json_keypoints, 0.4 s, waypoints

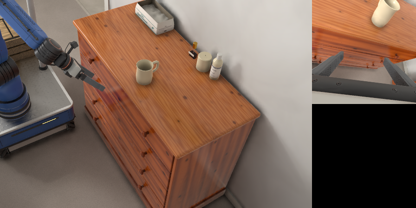R 799 256 206, 24 64 -73, 96 -7 26, 128. Camera 1911 -228 1427, -53 40 -75, 54 84 7
{"arm": {"points": [769.5, 179.9, 294.1, 727.5, 261.4, 187.0, 870.1, 251.0, 225.4]}}

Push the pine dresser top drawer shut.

{"done": true}
